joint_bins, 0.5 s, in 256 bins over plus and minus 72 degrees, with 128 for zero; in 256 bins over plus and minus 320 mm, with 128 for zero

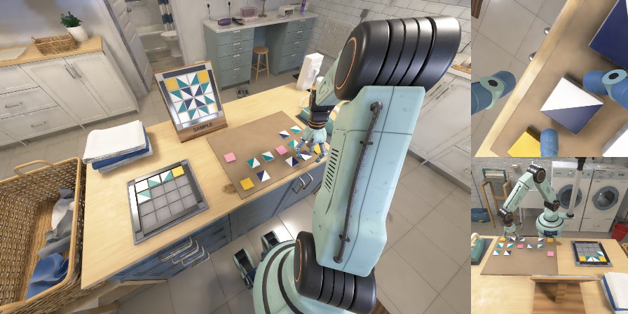R joints 43 24 105 -5 55 -42, 268 -333 39, -26 -1 -97, 97 3 -26, 66, tips 0 -41 147, 36 20 146, -36 20 147. Torso joints 222. Base. Camera 41 174 601, 53 -29 -79, -48 -88 0

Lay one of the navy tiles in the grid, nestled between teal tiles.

128 129 128 128 127 128 95 128 128 128 125 126 129 132 126 129 128 128 128 128
